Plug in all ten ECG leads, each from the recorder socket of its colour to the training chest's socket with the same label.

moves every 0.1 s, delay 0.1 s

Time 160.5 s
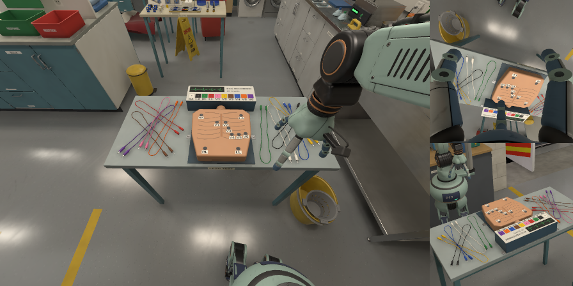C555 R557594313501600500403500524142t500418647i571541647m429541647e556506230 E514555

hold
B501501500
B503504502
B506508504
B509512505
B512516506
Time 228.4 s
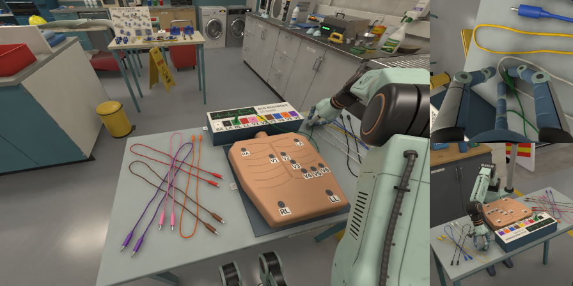C546 R616616400493591542514542410027t500480647i519512646m481512646e578538300 E487546

R501488493503501501500i499499501m501499501
R500484488507503501500i497497500m503497500
R500484483512505501500m503497499
R500486478515506501500i498498499
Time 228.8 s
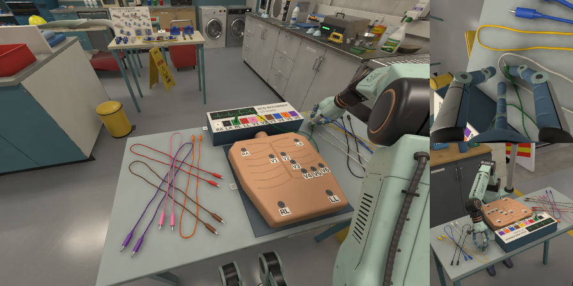C546 R616612397493588547512547413028t500480647i520512647m480512648e577534296 E487546

R500490476515506501500
R501494477513505501500m501499500
R501498481510504501500
R501503486507503500500
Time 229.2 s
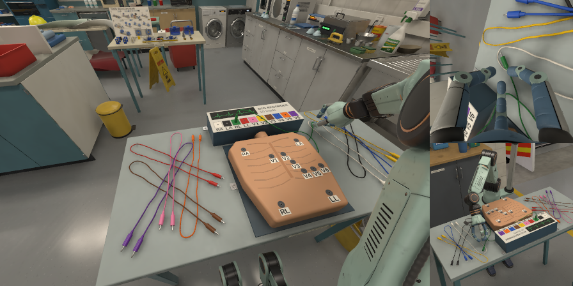C546 R616607388497576565504565424025t500480647i518510647m482510647e571523284 E487546

R500506490504502500500
R500507494502501500500
R500506498
R500504499
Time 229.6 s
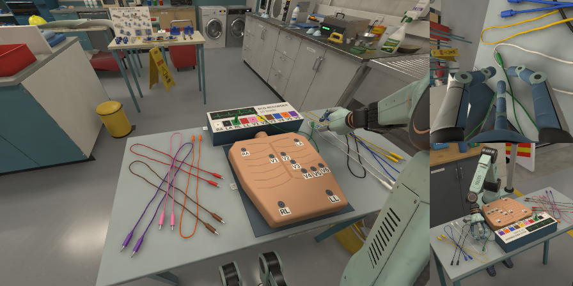C546 R616608383499571571501571429024t500480647i518510647m483510647e569521281 E487546

R500502500
hold
hold
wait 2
R500500505498503500500
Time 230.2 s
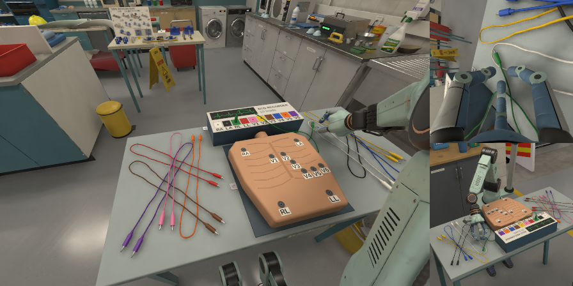C546 R616610383499571571501571429024t500480647i518510647m483510647e570521281 E487546

R500500511497506500500
R499500516496507500500
R500501517495508501500
R500501518495509501500
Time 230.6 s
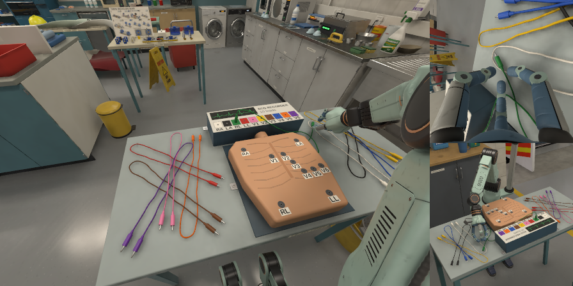C546 R617610387503573568496568427024t500480647i518510647m483510647e569522283 E487546

R500501517495509500500
R499502516495508500500
R500504516495508501500
R500509513496508501500
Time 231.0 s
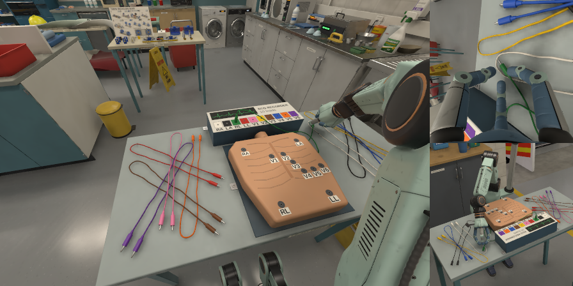C546 R617610394511579561486562423024t500480647i518510647m483510647e569525288 E487546

R500512508497507501500
R500513504498504501500
R500512501
R500508500
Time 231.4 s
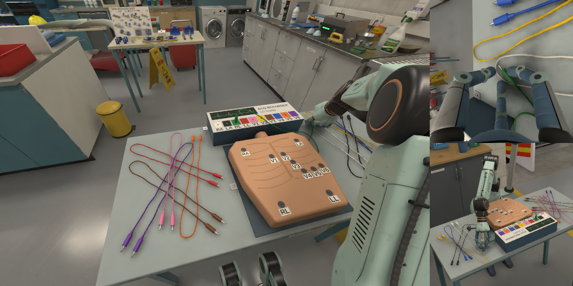C546 R617615398515582555478558421024t500480647i518510647m483510647e570529293 E487546

hold
Ri500502501m500503501
hold
Ri499501501m504500501
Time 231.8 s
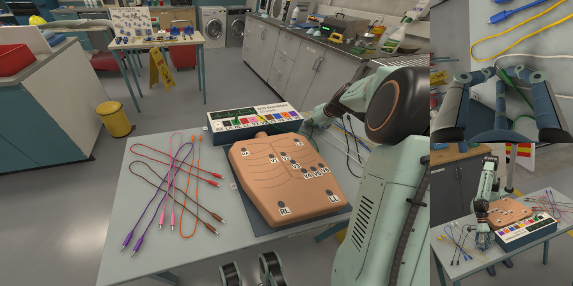C546 R617616398515582556478558421022t500480647i517508646m483508646e570530294 E487546

Ri494499501m509497498
Ri491497498m510497497
Ri489498497m510496496
Ri487499494m510496495
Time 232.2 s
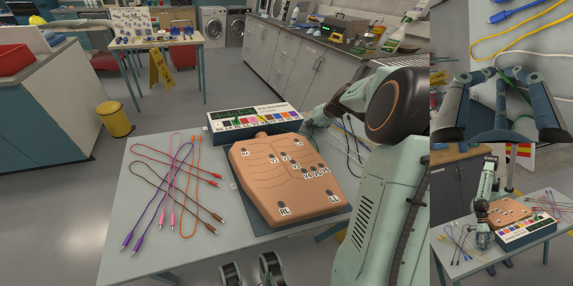C546 R617617398515582555478558421015t500480647i513505646m489505645e570530294 E487546

Ri486500493m511496494
Rm511497495
Ri487501495m511498495
Ri488501495
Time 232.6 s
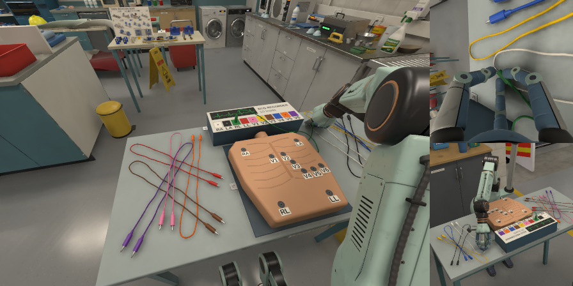C546 R617617398515582555478557421012t500480646i511505645m489503645e570530294 E487546

hold
Ri488500495m511499495
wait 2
R500499500500498500500
R500497500500495500500
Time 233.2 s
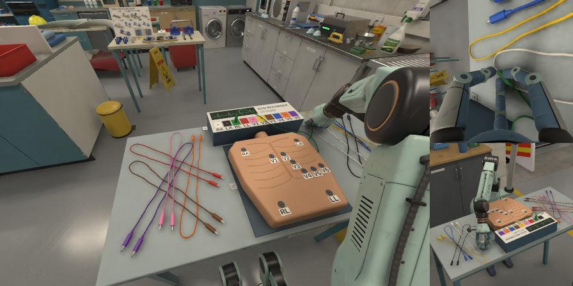C546 R617617398515582555478558421013t500480646i511505645m489504645e570530294 E487546

R501495500500491500500
R501494500500487500500
R501497500500486500500
R501501500500486500500
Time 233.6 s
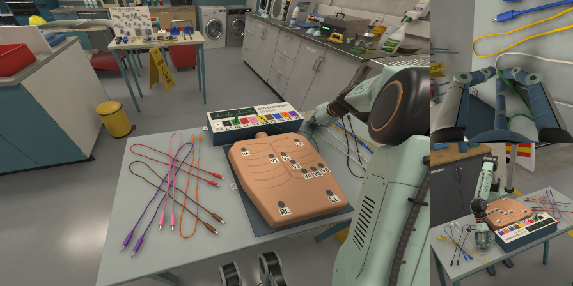C546 R617615398508582557488557419013t500480646i511506645m489504645e572530293 E487546

R501503500500488500500
R501503500500491500500
R500503500501494500500
R500502500500496500500
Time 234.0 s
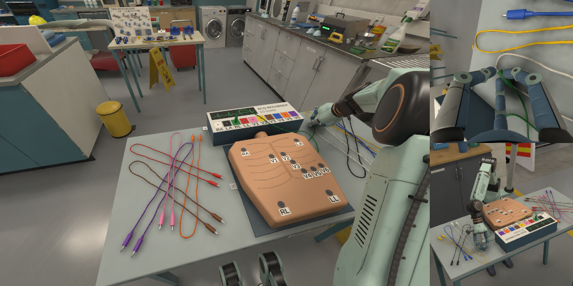C546 R617616398498582557503557418013t500480646i511506645m489504645e575532294 E487546

hold
hold
hold
Ri494500498m506499498
Ri499500500m501500500
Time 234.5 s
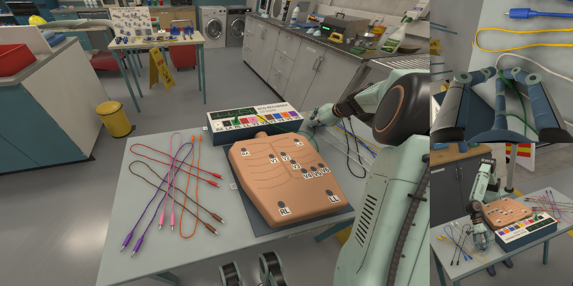C546 R617616398496582557506557418013t500480646i511506645m489504645e576532295 E487546

Rt500498500i502501500m498501500
Rt500499500
R500497500t500501500
R500493498501500500500t500501500
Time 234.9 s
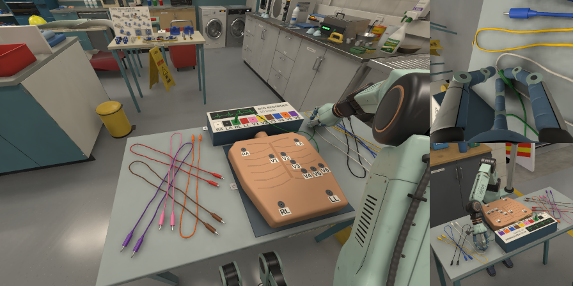C546 R617616398496582557506557418016t500479647i513507646m487504645e576532295 E487546

R500486494502501500500i502501500m497503500
R500479489504503500500i503502501m497504501
R498474479507506500500i503502501m497504501
R497474470509508500500i503502501m498503501
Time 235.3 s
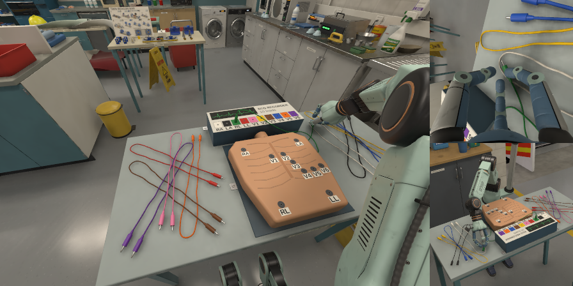C546 R617611396497580560504560420019t500480646i514508645m485506645e574528291 E487546

R498487471509507500500
R499504479507505500500
R500513489504503500500
R500514495502502500500
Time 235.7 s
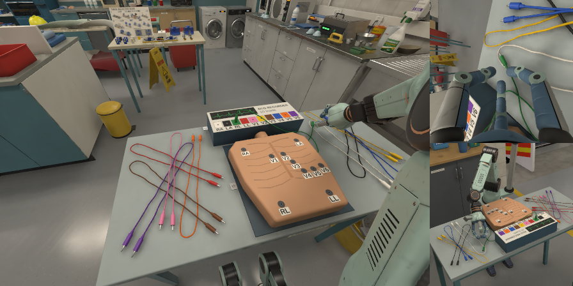C546 R616605385504572570496570428023t500480647i517509646m484509646e567520280 E487546

R500510498
R500507499
hold
hold
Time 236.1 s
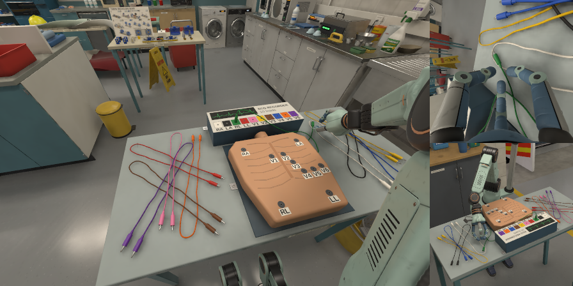C546 R616609383505570571495571430023t500480647i517509646m484509646e568520280 E487546

hold
hold
hold
R500500505498502500500
R500500510497503500500
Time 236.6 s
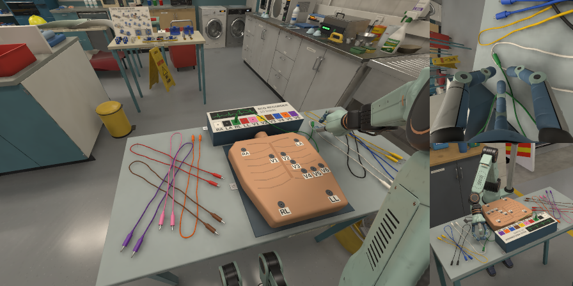C546 R616609384505571571495571430023t500480647i517509646m484509646e568520280 E487546

R499500514496504501500
R500500516495505501500
R501501517495506500500
R500501517495506500500
